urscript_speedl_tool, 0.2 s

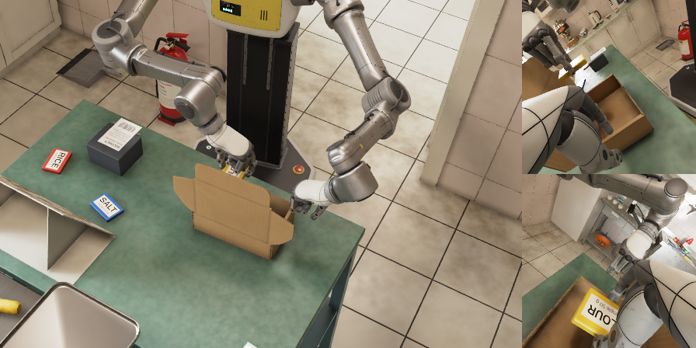R -1 1319 1165, -1 100 1, 92 1 -40, 35, tips 13 15 134, 16 83 135, 7 48 68, -11 47 60. L 184 1397 1092, -3 100 3, 90 4 -43, 14, tips 15 -29 134, 17 -71 135, 7 -47 81, -11 -44 71. Base. Camera 2362, 4 75 66, 100 -5 0

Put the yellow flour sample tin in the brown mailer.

speedl(in_tool([0.010, 0.070, 0.212, 0.00, 0.02, 0.06]), a=5) # right
rq_move(207) # right
set_thumb([0.000, 0.000, 0.000]) # right
set_index([0.000, 0.000, 0.000]) # right
set_middle([0.000, 0.000, 0.000]) # right
set_ring([0.000, 0.000, 0.000]) # right
speedl(in_tool([0.000, 0.000, 0.000, 0.00, 0.00, 0.00]), a=5) # left
rq_move(220) # left
set_thumb([0.000, 0.000, 0.000]) # left
set_index([0.000, 0.000, 0.000]) # left
set_middle([0.000, 0.000, 0.000]) # left
set_ring([0.000, 0.000, 0.000]) # left
set_base([0.000, 0.000, 0.00])
